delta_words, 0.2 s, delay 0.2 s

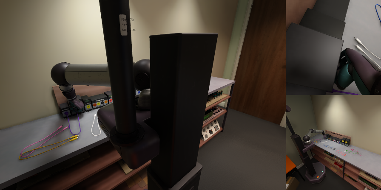R -529 485 871, -50 87 1, 80 46 37, 0, tips 13 38 104, 19 56 107, 7 46 62, -10 43 56, -22 42 50. Base. Camera 515, -1 38 92, 100 3 0

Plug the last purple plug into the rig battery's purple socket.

R right 2 near 2 tipaway 2 ccw 6 tipleft 2t509525482i506475480m500500499r500500500l500501500 B500500500
